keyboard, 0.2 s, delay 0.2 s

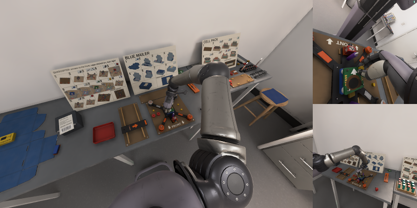R 81 616 373, 0 100 0, -41 0 -91, 4, tips 13 30 104, 20 47 105, 5 46 105, -9 34 50. Base. Head -22 55. Camera 665, 0 82 57, 100 0 0

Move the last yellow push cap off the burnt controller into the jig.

> a5 r7 s3 x4 ring 0 1 -2
